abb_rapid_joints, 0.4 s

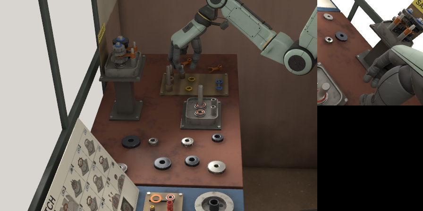R joints 5 14 109 26 -95 -37, 601 53 159, -1 0 -100, 76 65 -1, 25, tips 20 34 149, 31 78 150, 8 78 150, -13 48 80. Torso joints 757. Base. Camera -75 1550 1079, 39 -74 -55, -90 -44 -5
MoveAbsJ [5.4,14.0,108.7,25.7,-95.0,-37.2], vmax, fine, tool0;
g_MoveTo 24.9;
Set_thumb [19.7,34.3,148.9];
Set_index [30.7,78.5,150.3];
Set_middle [7.9,78.1,149.6];
Set_ring [-13.1,48.3,79.7];
Set_torso [757.3];
Set_base [0.0,0.0,0.0];

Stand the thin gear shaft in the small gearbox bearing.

MoveAbsJ [9.4,23.8,91.2,27.2,-89.3,-43.9], vmax, fine, tool0;
Set_thumb [19.9,34.2,148.9];
Set_index [30.5,79.1,150.3];
Set_middle [7.9,78.3,149.6];
Set_ring [-13.1,48.5,79.0];
Set_base [0.2,0.0,0.0];
